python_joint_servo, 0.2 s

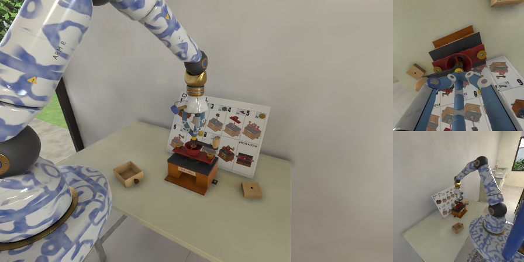R joints 28 30 16 98 -10 53 -52, 521 -131 209, 1 0 -100, 72 70 1, 0, tips 0 -5 147, 7 5 146, -6 5 148. Torso joints 586. Base. Camera 7 -428 530, 77 43 -47, 50 -86 3
arm.servo_j([0.492, 0.519, 0.284, 1.702, -0.170, 0.933, -0.914])
arm.gripper.move(0.000)
arm.move_thumb(0.000, -0.005, 0.147)
arm.move_index(0.007, 0.005, 0.146)
arm.move_middle(-0.006, 0.005, 0.148)
torso.move(0.586)
base.move(0.000, 0.000, 0.000)

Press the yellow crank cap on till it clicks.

arm.servo_j([0.488, 0.536, 0.280, 1.709, -0.175, 0.913, -0.908])
arm.move_thumb(0.000, 0.002, 0.144)
arm.move_index(0.000, -0.001, 0.143)
arm.move_middle(0.003, -0.002, 0.142)
